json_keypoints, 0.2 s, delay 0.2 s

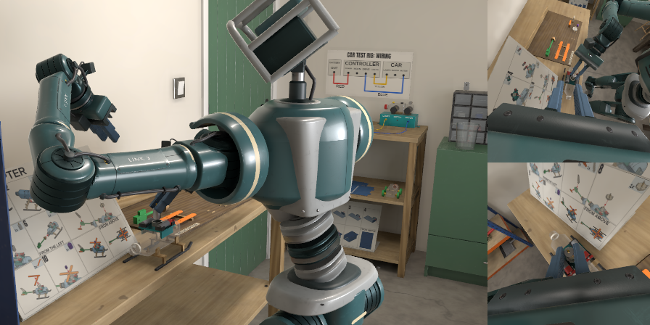R 353 132 994, 18 68 -71, 97 -26 0, 18. L 358 265 1193, 20 -67 -71, -96 -27 -1, 21. Base. Camera -645 951 1423, 64 -73 -24, -75 -66 2
{"right": {"points": [331.7, 50.2, 1078.8, 334.9, 137.3, 994.0, 372.1, 127.4, 994.0]}, "left": {"points": [334.4, 345.6, 1278.3, 338.2, 259.1, 1192.7, 377.5, 270.3, 1192.9]}, "base": [0.0, 0.0, 0.000]}

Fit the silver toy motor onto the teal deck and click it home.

{"right": {"points": [331.7, 51.3, 1077.1, 345.1, 135.2, 991.8, 364.4, 130.1, 992.1]}, "left": {"points": [334.4, 345.6, 1278.2, 338.2, 259.1, 1192.6, 377.5, 270.3, 1192.8]}}
